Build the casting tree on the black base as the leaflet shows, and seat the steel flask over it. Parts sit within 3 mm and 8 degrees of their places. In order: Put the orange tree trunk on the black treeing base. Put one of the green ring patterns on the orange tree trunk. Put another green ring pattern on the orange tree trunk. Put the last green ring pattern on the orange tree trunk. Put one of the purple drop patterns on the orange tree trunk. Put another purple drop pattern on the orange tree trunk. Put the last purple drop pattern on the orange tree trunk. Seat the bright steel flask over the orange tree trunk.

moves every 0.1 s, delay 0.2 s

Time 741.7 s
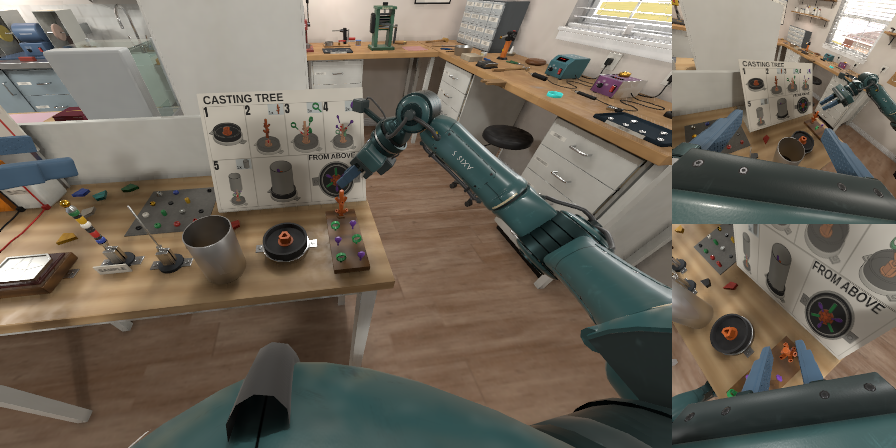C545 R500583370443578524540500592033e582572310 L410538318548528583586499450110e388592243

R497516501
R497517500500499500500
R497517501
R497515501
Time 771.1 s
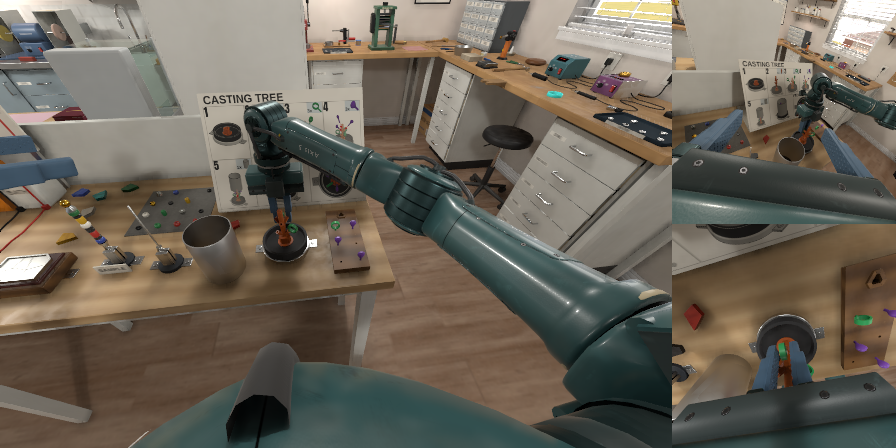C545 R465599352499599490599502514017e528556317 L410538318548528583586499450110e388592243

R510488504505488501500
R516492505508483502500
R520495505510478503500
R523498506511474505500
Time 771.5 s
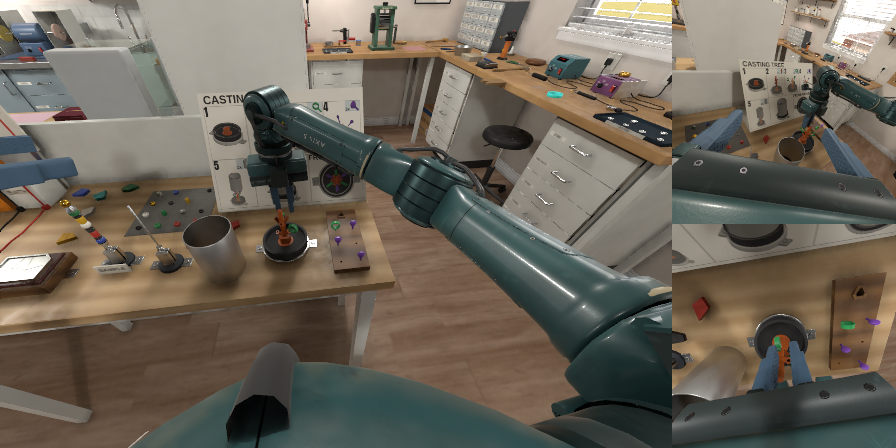C545 R468593354499600496596502527017e531554319 L410538318548528583586499450110e388592243

R524500506512470507503
R523501505512467509500
R521502504511466510500
R520502504510467512500
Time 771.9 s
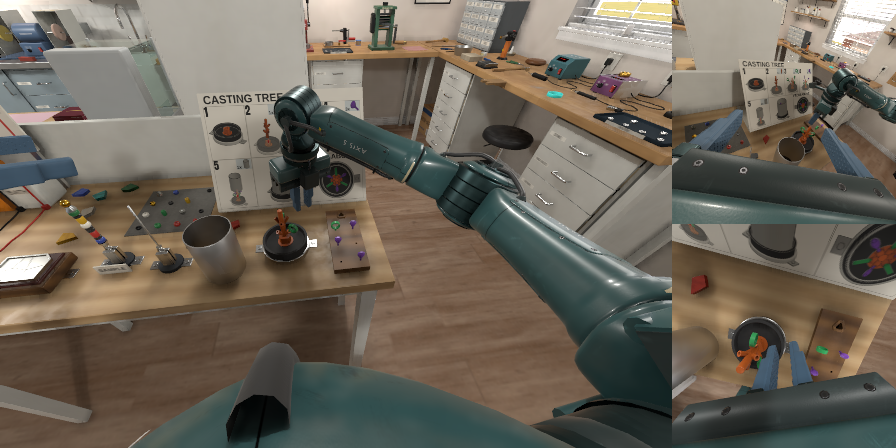C545 R477592356489599512577501564020e548557321 L410538318549528583586499450110e388592243

R521504503509466513500
R522504502507466514500e542517485
R521506500505468514500
R519507499503471514503
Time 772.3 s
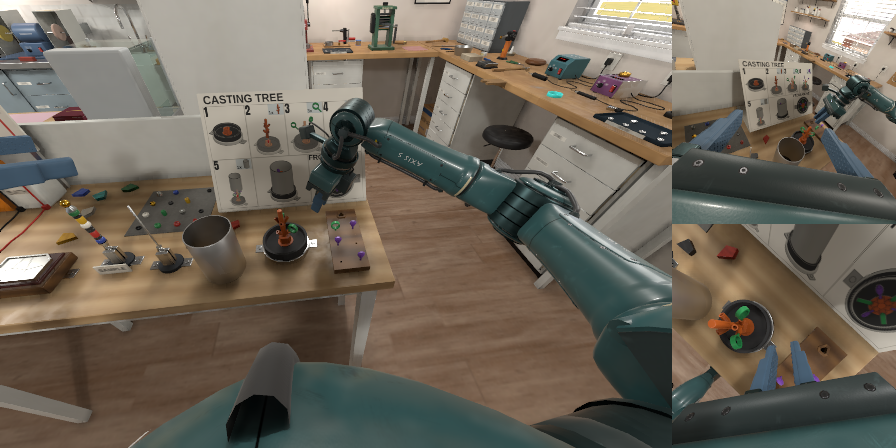C545 R486593357464592514537500593020e569562318 L410538318549528583586499450110e388592243

R517508499501475512500
R515510499500479510500
R510513499500484507500
R503515499500491504500
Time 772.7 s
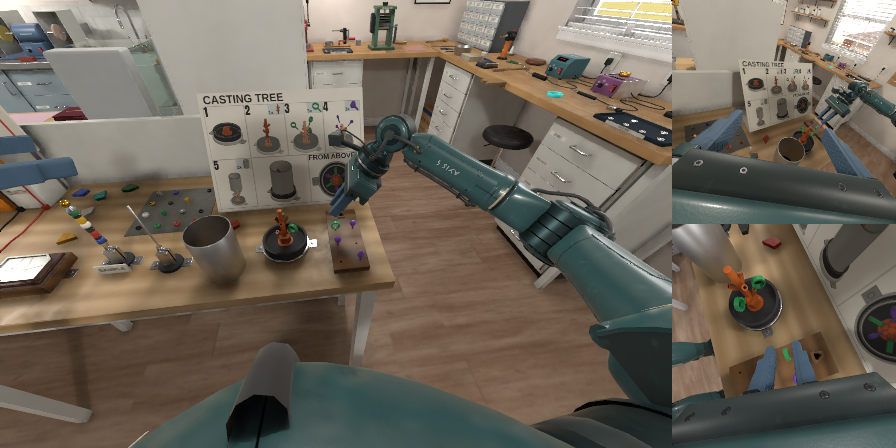C545 R494596357444583499498500600023e581568312 L410538318548528583586499450110e388592243

R498512499500496502500
hold
R500502500
hold
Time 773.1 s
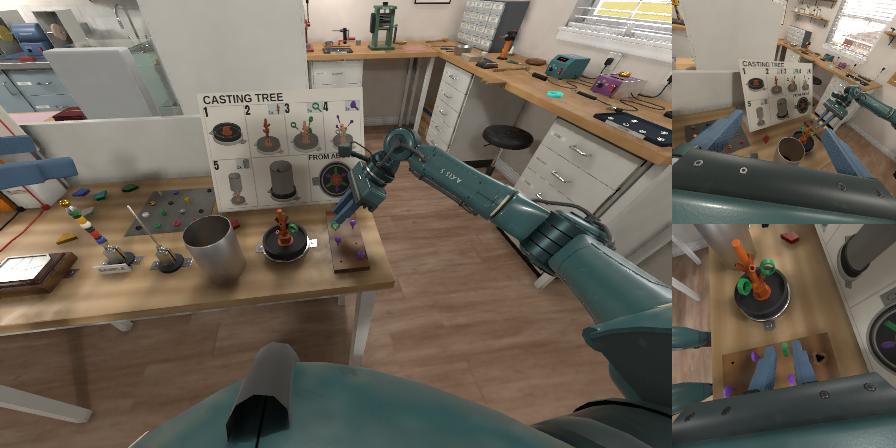C545 R496601357440580492486499599023e583571310 L410538318548528583586499450110e388592243

hold
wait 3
R499504500500500500497
R498510500500500500496
R497514499
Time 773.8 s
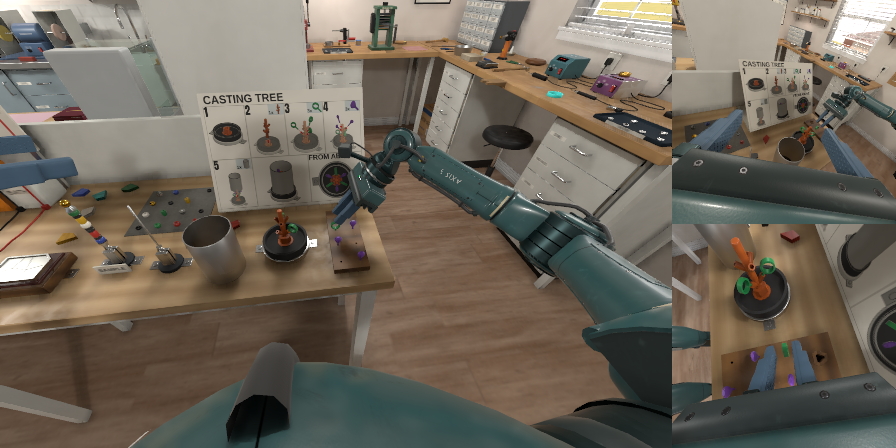C545 R496601357440580492486499599021e583571310 L410538318548528583586499450110e388592243

R497514499
R497512500500499500500
R498510500
R499506500
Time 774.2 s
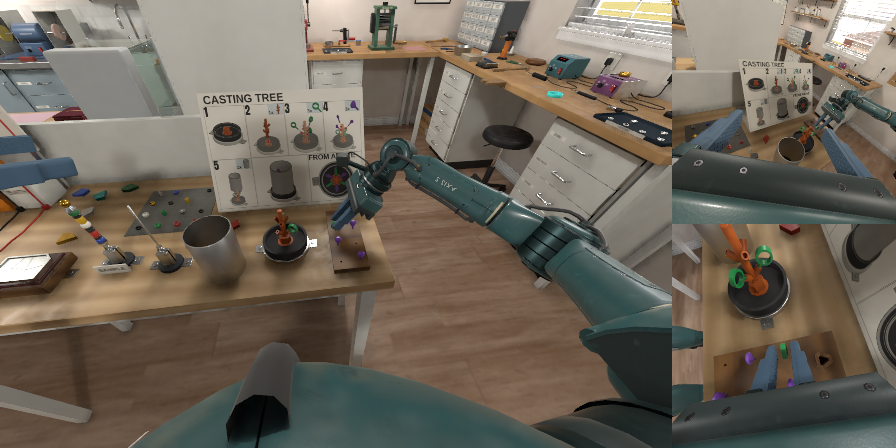C545 R494607357440580492486499599019e582573310 L410538318548528583586499450110e388592243

hold
hold
R500500500500500500481
hold
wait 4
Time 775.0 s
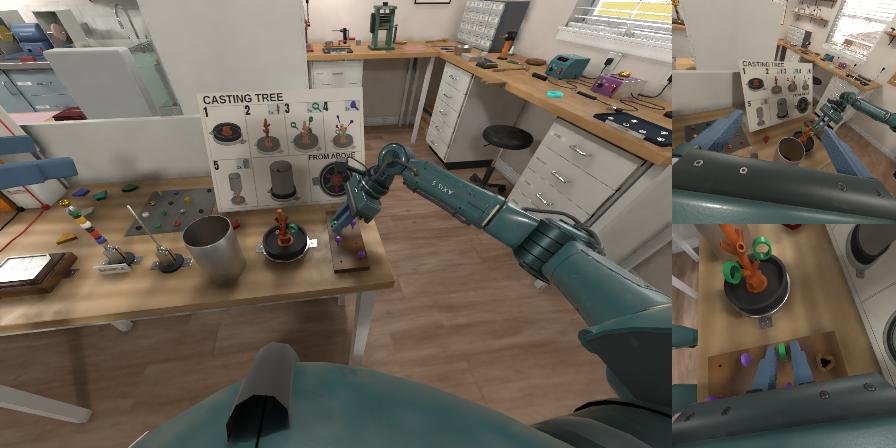C545 R494609357440580492485499599019e581574309 L410538318548528583586499450110e388592243

hold
hold
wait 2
R500493500
R499486499500500499500
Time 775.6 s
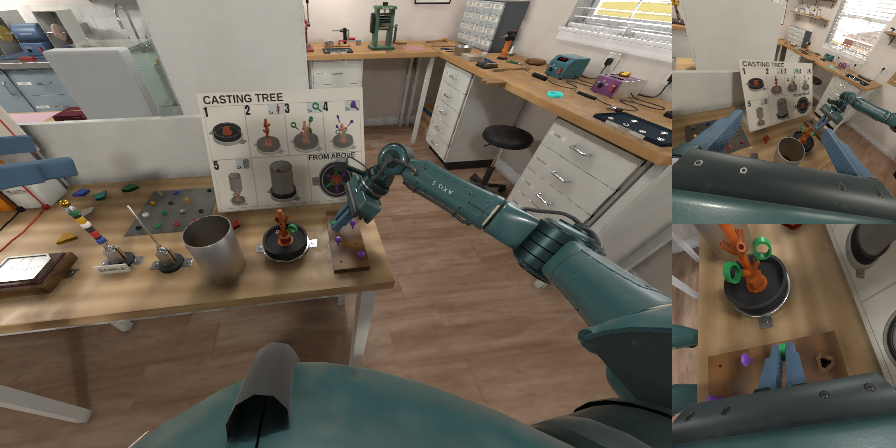C545 R494609357440580492485499599007e581574309 L410538318548528583586499450110e388592243

R497480495501498497500
R493478489501496495500
R486477481501493491500
R479476475502490487500
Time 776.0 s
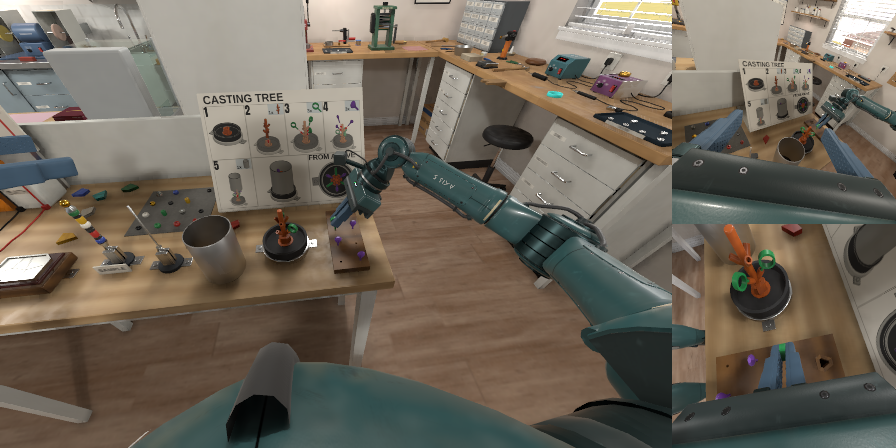C545 R494604356442581492484499599007e581572311 L410538318548528583586499450110e388592243

R472477472504487483500
R468479472505486481500
R464483476507485481500
R461487480508485481500
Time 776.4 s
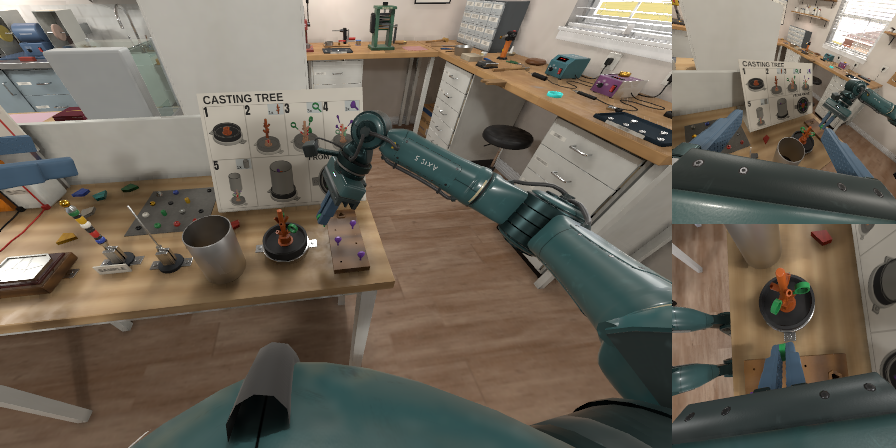C545 R485594346459590488470499595007e572565317 L410538318548528583586499450110e388592243

R459493487508486483500
R459498493508487485500
R465505500507490488500
R473510505507492491500
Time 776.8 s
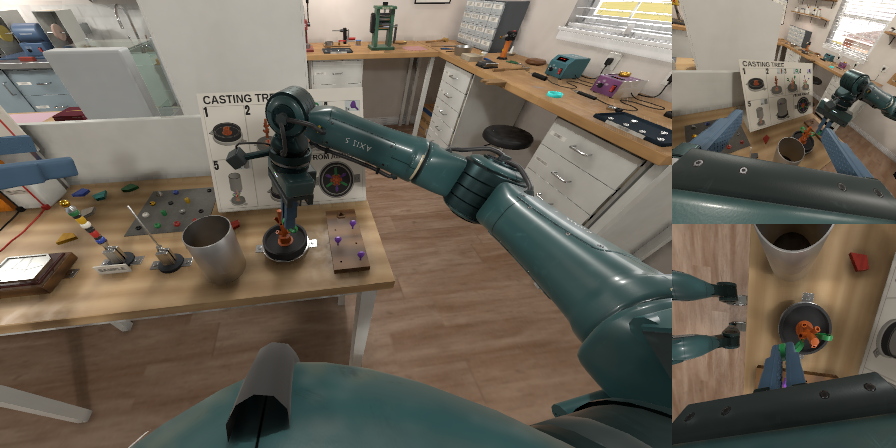C545 R469589337487599493450500587007e547553322 L410538318548528583587499450110e388592243

R485514508505494494500
R495514509503496496500
R502512508
R504509505
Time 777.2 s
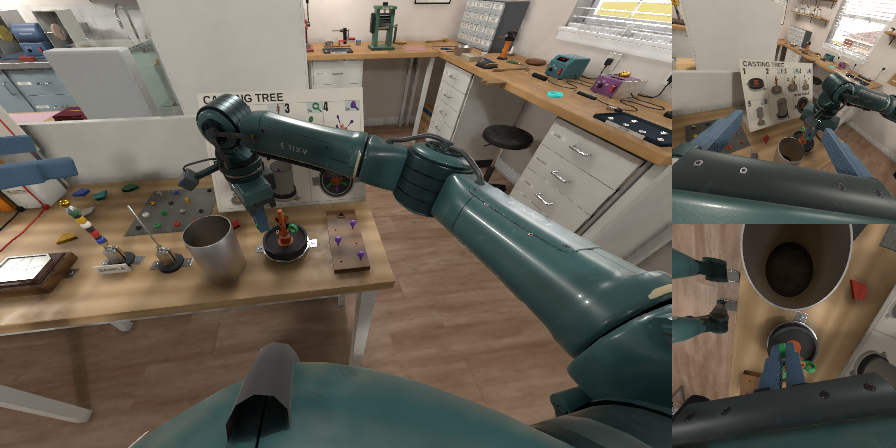C545 R458593338503600502439500579007e529549319 L410538318548528583587499450110e388592243

R503505503
hold
R500500500
hold
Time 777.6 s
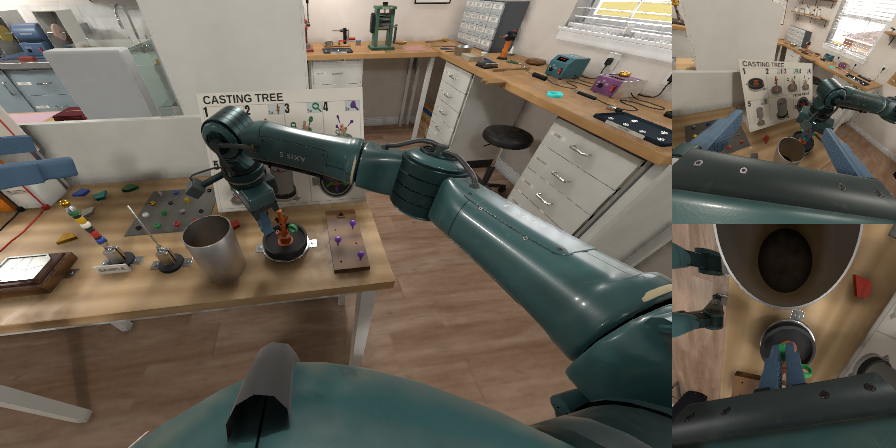C545 R458597341504600503438500578007e528550319 L410538318548528583586499450110e388592243

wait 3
R501501500
R502502501501499500500
R502502502
R501502502500500500500
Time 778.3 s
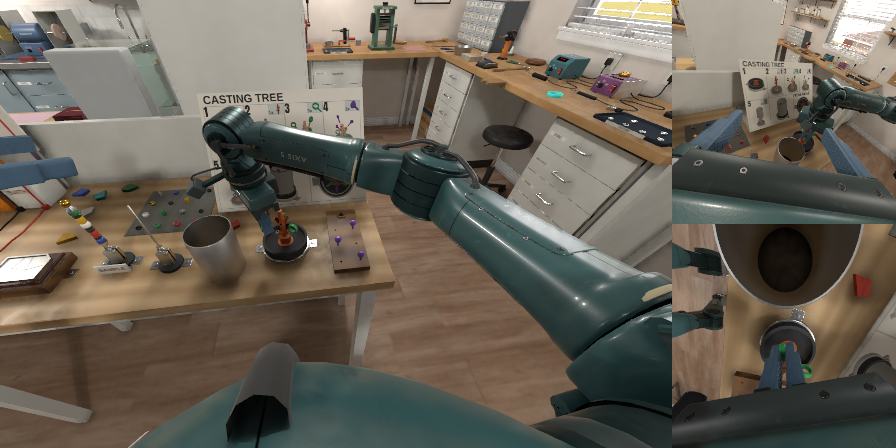C545 R459597341504600503438500578007e529550319 L410538318548528583586499450110e388592243

R501503501
R502503501
R502502501
R502503502
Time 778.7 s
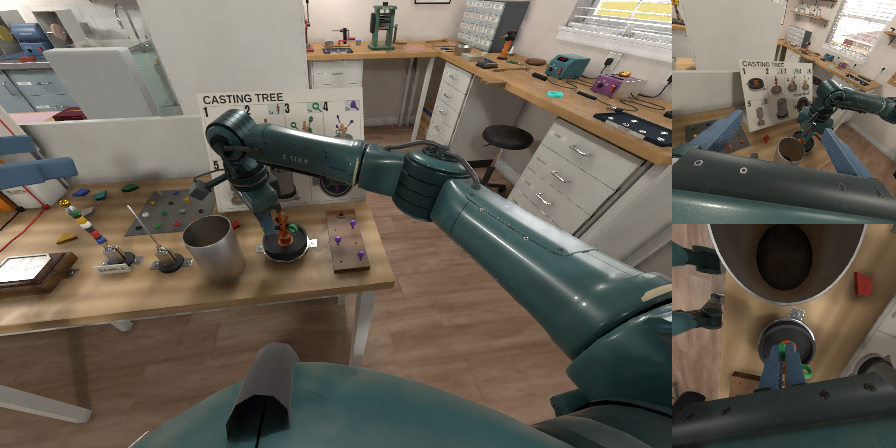C545 R459598341504600504438500578007e529550319 L410538318548528583586499450110e388592243

R502504502
R503504502
R503503501
R502503501
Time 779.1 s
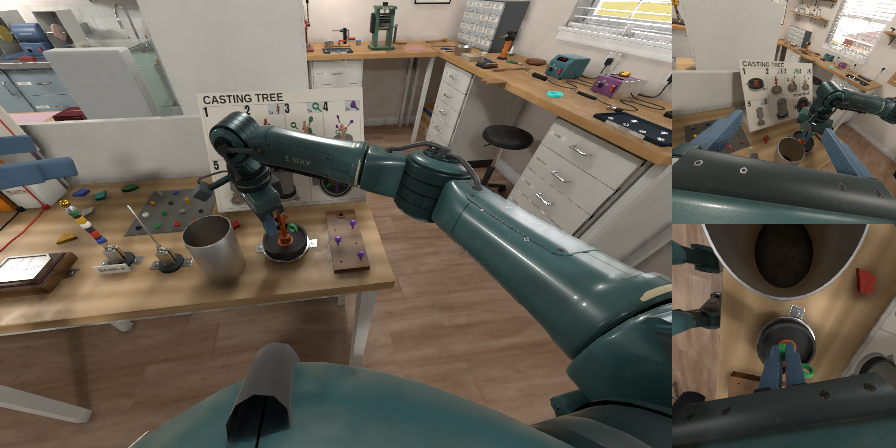C545 R460599342504600504438500578007e530551319 L410538318548528583586499450110e388592243

hold
hold
hold
R500501501500500500510
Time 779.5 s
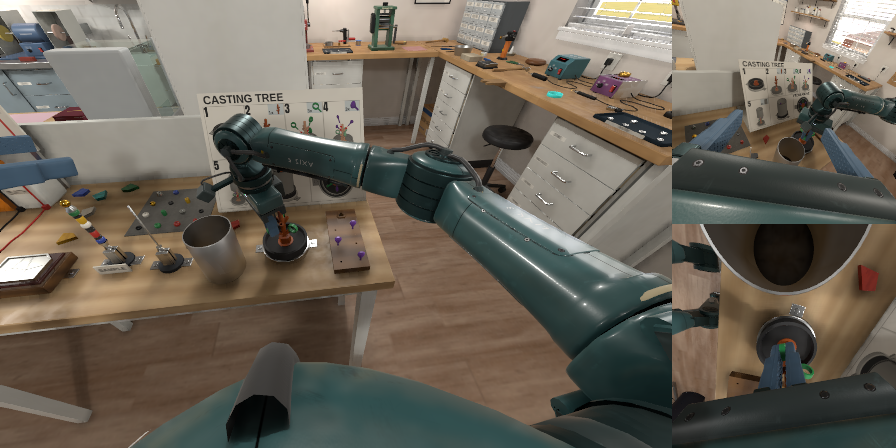C545 R461600342504600504438499578007e531551319 L410538318548528583586499450110e388592244

hold
hold
hold
R500496499
